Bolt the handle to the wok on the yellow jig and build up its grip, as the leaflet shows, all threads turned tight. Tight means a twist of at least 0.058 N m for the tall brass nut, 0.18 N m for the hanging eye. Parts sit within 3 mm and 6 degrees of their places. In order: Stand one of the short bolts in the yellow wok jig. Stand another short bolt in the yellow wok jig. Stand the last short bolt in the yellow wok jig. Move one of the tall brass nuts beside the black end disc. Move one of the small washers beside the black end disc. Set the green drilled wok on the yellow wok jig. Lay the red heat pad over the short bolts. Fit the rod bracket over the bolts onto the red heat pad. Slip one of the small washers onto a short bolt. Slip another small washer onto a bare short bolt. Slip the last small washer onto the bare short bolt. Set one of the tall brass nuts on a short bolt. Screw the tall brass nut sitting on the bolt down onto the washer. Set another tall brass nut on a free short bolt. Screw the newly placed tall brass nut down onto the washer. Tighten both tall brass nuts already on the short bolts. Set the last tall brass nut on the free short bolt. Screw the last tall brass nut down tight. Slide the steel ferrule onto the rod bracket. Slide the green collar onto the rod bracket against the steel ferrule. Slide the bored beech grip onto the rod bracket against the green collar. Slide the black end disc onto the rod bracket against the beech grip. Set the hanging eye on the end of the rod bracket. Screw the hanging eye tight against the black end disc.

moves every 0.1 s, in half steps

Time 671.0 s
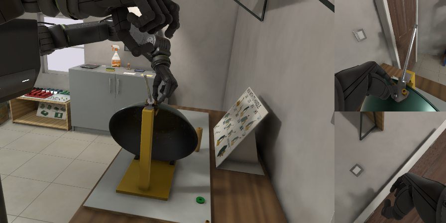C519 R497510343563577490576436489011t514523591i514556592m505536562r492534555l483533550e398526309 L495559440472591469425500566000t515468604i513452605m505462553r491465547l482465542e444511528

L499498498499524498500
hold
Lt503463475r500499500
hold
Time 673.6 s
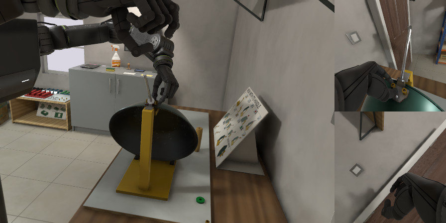C519 R497510343563577490576436489011t514523591i514556592m505536562r492534555l483533550e398526309 L495559440469591471432500574004t513473604i513448605m505464561r492466554l482467548e446513528

hold
L498500501500498500500
L497498502500476500500
L495498503500452500500t498503500e482458509
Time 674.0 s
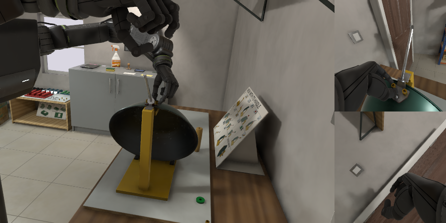C519 R497510343563577490576436489011t514523591i514556592m505536562r492534555l483533550e398526309 L495559440471591470427500569004t513473605i513448605m505464561r492466554l482467549e445513528

L494498502500454500500
hold
L496498501
hold
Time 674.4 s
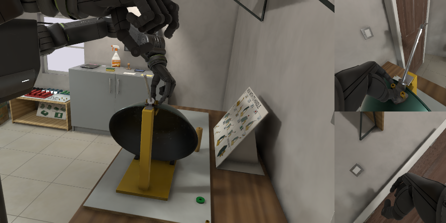C519 R497510343563577490576436489011t514523591i514556592m505536562r492534555l483533550e398526309 L495559439477591465417500556005t512474604i513448605m505464561r492466554l482467549e443507529

hold
Lt500502500
Lt500496500i500503500m500500501r500500501l500501502
Lt501496500
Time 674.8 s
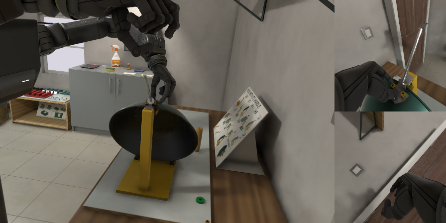C519 R497510343563577490576436489011t514523591i514556592m505536562r492534555l483533550e398526309 L495559440477591465417500556004t512473604i513449605m505464562r492466555l482467549e443507529

Li500504500l500500501
Lt500496500
Lt500496500i500499500
Lt501487495i502513495m500500499r500500499l500500499
Lt504472486i506528485m500500498r500500498l500500498
Lt506462474i509538472m500500497r500500497
L498500501m500500497l501500498
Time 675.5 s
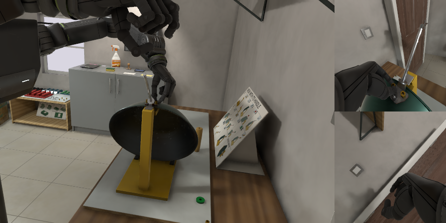C519 R497510343563577490576436489011t514523591i514556592m505536562r492534555l483533550e398526309 L495559440477591465417500556000t513468604i513452605m506464560r492466553l482467548e443507529

Lt506462475m500500497r500500498l501499498
L498500501t507463475m500500497r500500498
Li509537472r500500498l500500498
Lm500500497r500500498l500500498
hold
Lm500500498r500500498l500500498
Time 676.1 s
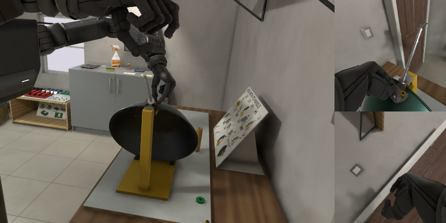C519 R497510343563577490576436489011t514523591i514556592m505536562r492534555l483533550e398526309 L495559440477591465417500556000t513468604i514452605m506464556r492466550l482466545e443507529

hold
Lm500499498r500499498l500499499
hold
L497500499500504500500
L499500498500516500500
L499500498500530500500
